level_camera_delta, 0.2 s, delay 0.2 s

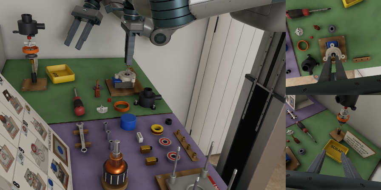R -260 350 1024, -33 78 -53, -84 0 53, 54. L -21 364 931, 0 100 0, -30 0 95, 13. Base. Camera 484, 5 48 88, 100 -10 0

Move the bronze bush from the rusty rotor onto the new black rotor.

R499500501500500500500 L499505501500500500487 B500500500
